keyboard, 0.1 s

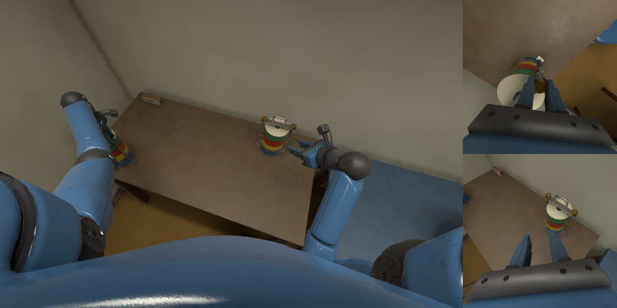R 242 589 367, -34 66 67, 85 -9 53, 36. L -557 714 494, 0 100 0, 20 0 -98, 24. Base. Camera 1697, 0 87 50, 100 0 0

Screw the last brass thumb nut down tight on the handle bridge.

L> e12 x24
